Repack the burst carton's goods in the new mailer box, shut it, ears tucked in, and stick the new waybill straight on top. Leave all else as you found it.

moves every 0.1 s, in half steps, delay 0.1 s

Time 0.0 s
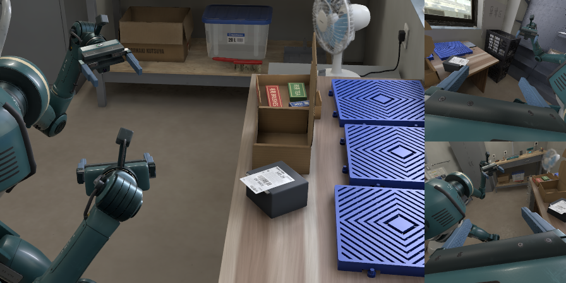C530 R452659515482526595598502518110e413698441 L440663619550524417414502449110e378716667

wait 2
L502500498500500502500
L505502493e510498500
L508502489501502506500e518500501
L512502486499502508500e525496502
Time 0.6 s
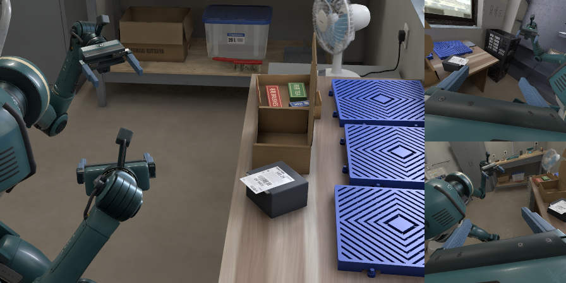C530 R452659515482526595598502518110e413698441 L441663618550525417414501449110e379715667

L517504481500502510500e527494504
L519506477502502512500e533492503
L520506472502502514500e539488504
L521506468505502515500e543486503
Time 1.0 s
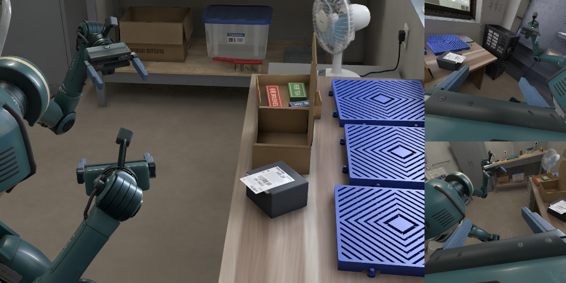C530 R452659515482526595598502518110e413698441 L444664613545530416413493451110e387714668

L525506466505502515500e547482505
L525506464507500517500e549478504
L527510463509496519500e550474506
L527510463511494520500e550468506
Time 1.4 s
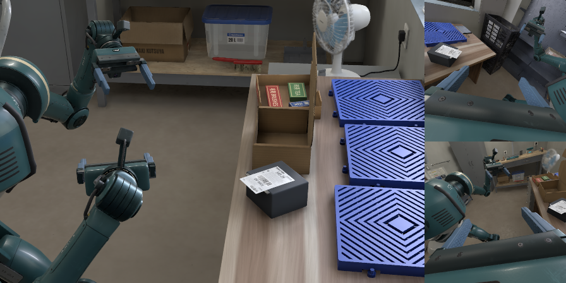C530 R452659515482526595598502518110e413698441 L450666605540540418414485451110e397709669

L527512463513492520500e550466506
L525514468515490520500e549462504
L526516472515486518500e545458503
L528516475517482518500e540454508
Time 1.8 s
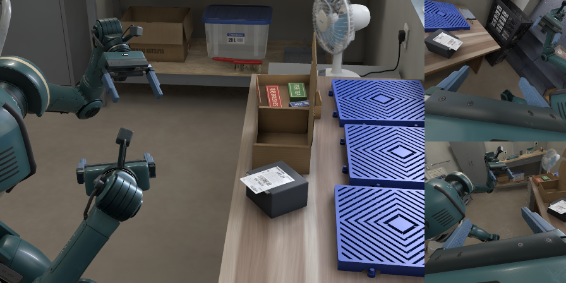C530 R452659515482526595598502518110e413698441 L455669597539555426421479443110e408701670

L529516479519478517500e540450508
L528516487519476515500e534448507
L530516495518472513500e526448510
L531518503518468509500e520448509
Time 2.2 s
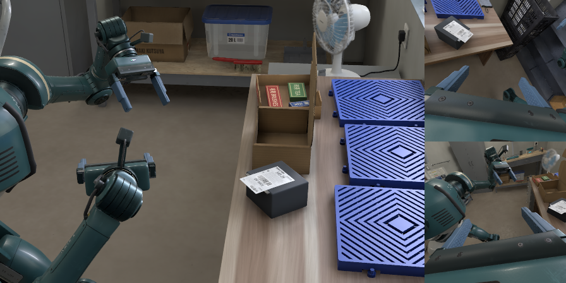C530 R452659515482526595598502518110e413698441 L460672594542568440432479429110e414693671

L530516509517466507500e516448510
L529514516515466506500e511450508
L528512524513464504500e505450507
L529510528512464502500e503452508
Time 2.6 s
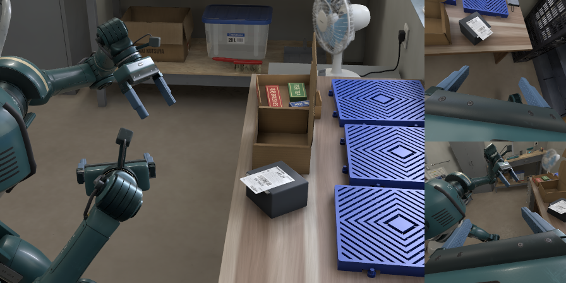C530 R452659515482526595598502518110e413698441 L468675597552577463456487411110e418679673

L525506532512464500500e501456508
L524506537510464498500e495460509
L522504539508464497500e493462507
L520502539507468495500e491468508
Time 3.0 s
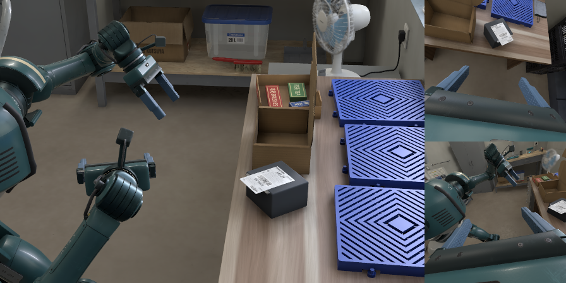C530 R452659515482526595598502518110e413698441 L473677603559579482478494403110e417672675

L516500538507470495500e491468508
L514500536505472495500e493474505
L511498533503476495500e495480505
L511498529503480495500e493484505
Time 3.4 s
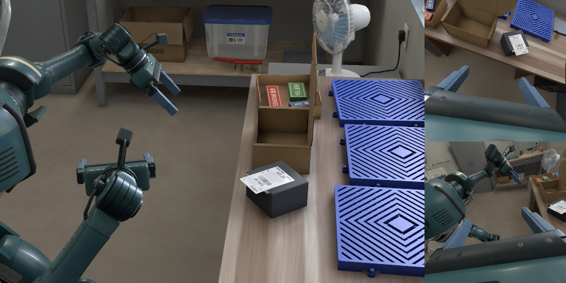C530 R452659515482526595598502518110e413698441 L476677611564577499500499400110e416666676

Re500496500 L508498525501482496500e493484505
L505500519501486496500e494488501
L504498514502490498500e496492503
L502498510
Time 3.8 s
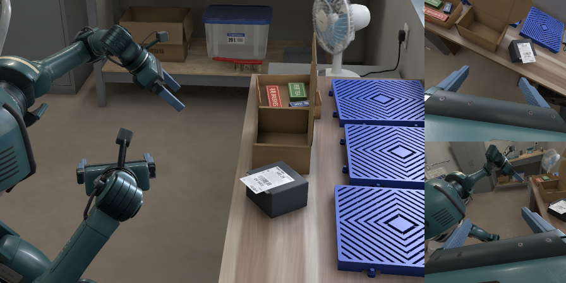C530 R452659515482526595598502518110e413698441 L478676616566575507511500401110e414663677

L501498504500498498500
hold
hold
R511506490496510501500
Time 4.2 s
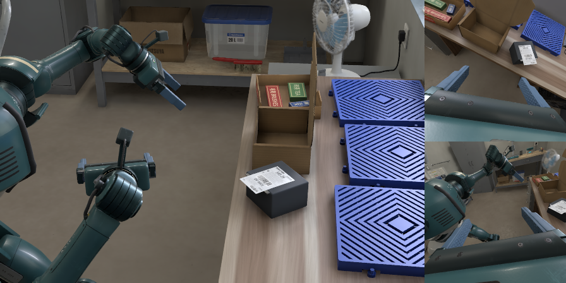C530 R452659515482526595598502518110e413698441 L478676616567574509513500401110e414662677

R523510480494520503500
R534514470492528503500
R539518465490534504500
R541520463488536504500
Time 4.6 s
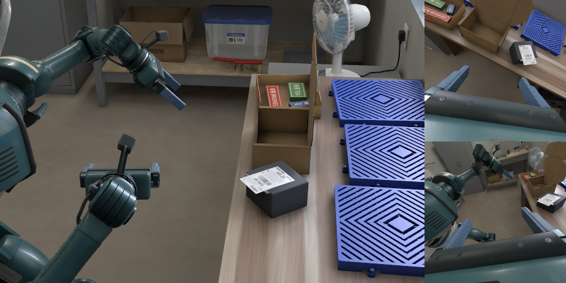C530 R458662509500531595600504499110e408697436 L478676616567574509513500401110e414662677

R542520461488536504500
R542520461488536504500
R542520461488538504500
R540520459488538504500
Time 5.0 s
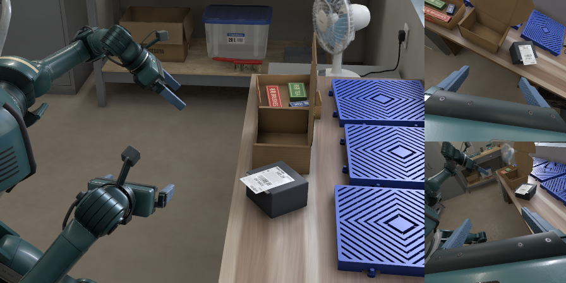C530 R467666501524540589596506472110e401694431 L478676616567574508513500401110e414662677

R540520459488536504500
R540520459488536504500
R540520459486536504500
R540518457488536504500
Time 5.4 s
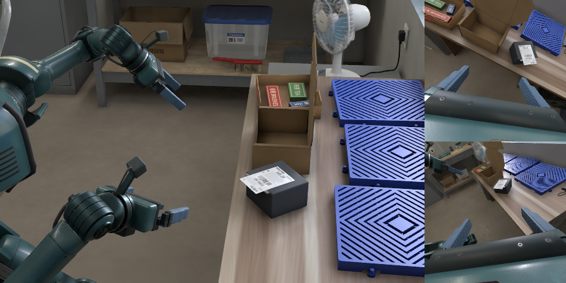C530 R474670493542547578586506450110e397691428 L478676616567574509513500401110e414662677

R540518457488536504500
R540520457488538504500
R538518457488536502500
R531514465490530502500
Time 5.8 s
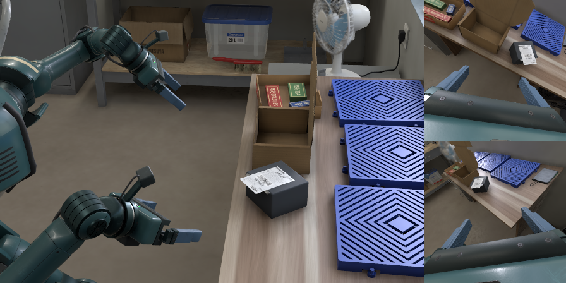C530 R483674484559554559569503428110e394687425 L478676616567574509513500401110e414662677

R522512474492522503500
R512506486496512501500
hold
hold
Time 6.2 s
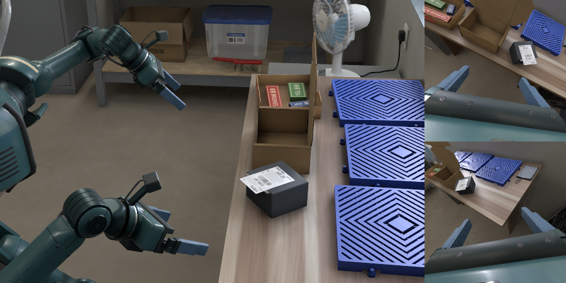C530 R487676479566557549559500419110e394686425 L478676616567574509513500401110e414662677

R500500500
R500502500 L500502500
R500510500e502514502 L500510500e500510500
R500526500e504530501 L500526500e502526500
R500544500e504544501 L500542500e502542500
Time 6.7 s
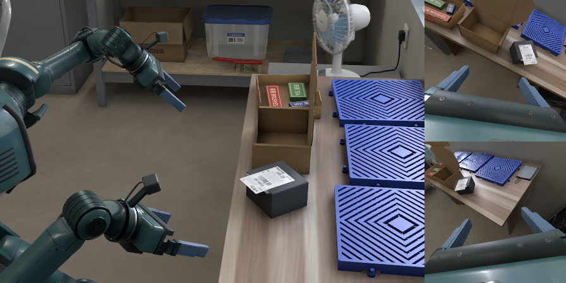C530 R487678479566557549559500420110e394687425 L478678616567574509513500401110e413663677

R500550500e500548500 L500550500e500550500
R500552500e498548500 L500552500e500550500
R500546500e500544500 L500546502e500544500
R500534500e504538501 L500534500e502538500
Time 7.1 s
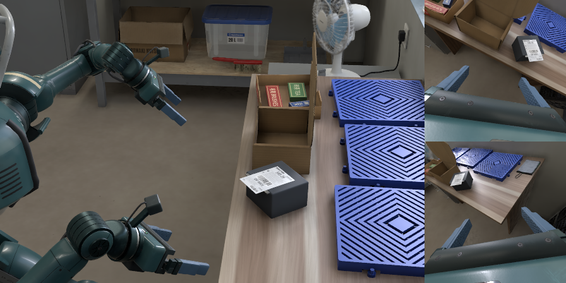C530 R487690479566557549559500420110e394699425 L478690616567574509513500401110e413675677

R500516500 L500516500
hold
hold
hold
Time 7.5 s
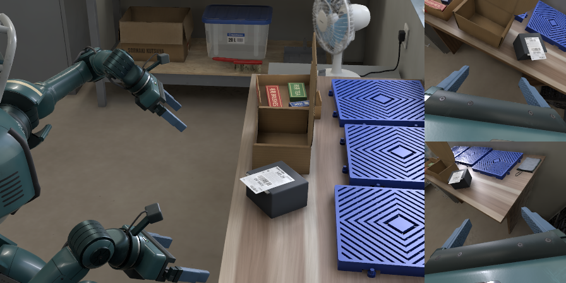C530 R487692479566557549559500420110e394701425 L478691616567574509513500401110e413677677

hold
R500500500
B500501500
B501503499
B501506499
B501509499
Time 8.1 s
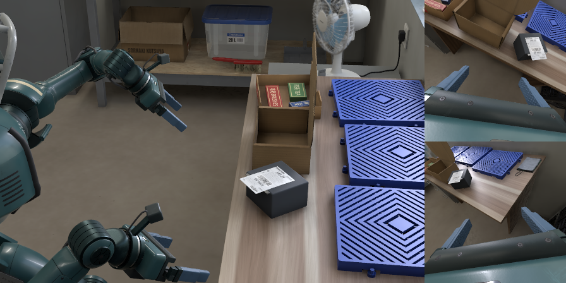C530 R487692480566557549559500419110e394701426 L479692617567574508513500401110e414677678

B502511499
B503514498
B503516497
B503519497
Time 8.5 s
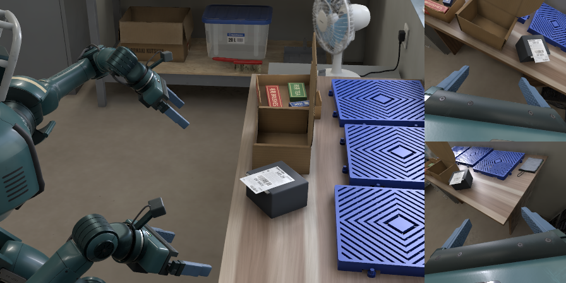C530 R488692484566557548559500419110e395701430 L480692621567574508512500401110e415677682

B503521496
B504523496
B505525496
B505527496
